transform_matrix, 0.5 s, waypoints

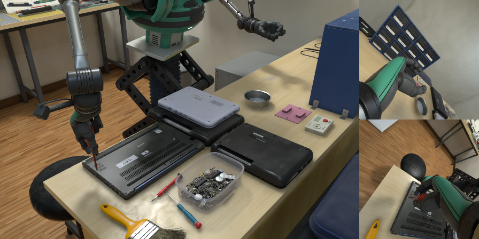R 204 -651 98, 24 5 -97, -93 31 -21, 10, tips 16 33 124, 24 59 125, 6 56 125, -10 43 56, -22 42 51. L 363 211 207, 37 -93 -2, -93 -36 -3, 42, tips 15 -18 124, 23 -75 126, 6 -75 125, -10 -40 66, -21 -39 60. Base. Camera 765 -1092 584, -47 72 -51, 84 54 -2
right matrix: -0.293 -0.926 0.237 0.204 -0.948 0.313 0.055 -0.651 -0.125 -0.209 -0.970 0.098; gripper: 0.010; thumb: 0.016 0.033 0.124; index: 0.024 0.059 0.125; middle: 0.006 0.056 0.125; ring: -0.010 0.043 0.056; little: -0.022 0.042 0.051
left matrix: -0.022 -0.931 0.365 0.363 -0.032 -0.365 -0.931 0.211 0.999 -0.032 -0.021 0.207; gripper: 0.042; thumb: 0.015 -0.018 0.124; index: 0.023 -0.075 0.126; middle: 0.006 -0.075 0.125; ring: -0.010 -0.040 0.066; little: -0.021 -0.039 0.060
base: 0.000 0.000 0.000

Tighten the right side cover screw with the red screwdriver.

right matrix: 0.707 -0.704 0.074 0.202 -0.699 -0.677 0.230 -0.653 -0.112 -0.215 -0.970 0.097; gripper: 0.001; thumb: 0.017 0.050 0.118; index: 0.022 0.049 0.122; middle: 0.006 0.052 0.123; ring: -0.010 0.044 0.056; little: -0.021 0.042 0.050
left matrix: -0.022 -0.931 0.365 0.363 -0.031 -0.364 -0.931 0.211 0.999 -0.032 -0.021 0.207; thumb: 0.015 -0.018 0.125; ring: -0.010 -0.041 0.066
